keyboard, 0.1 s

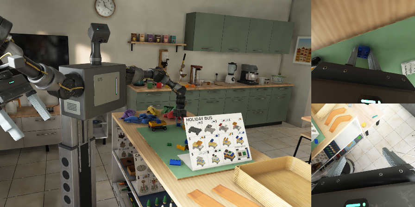R -293 212 547, 56 83 0, -8 6 -100, 110. L 229 671 1883, -1 100 0, 98 1 -18, 30. Base. Camera 702, 1 26 97, 100 -5 0

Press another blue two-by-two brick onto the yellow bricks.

L> a5 r14 s2 q1 x30
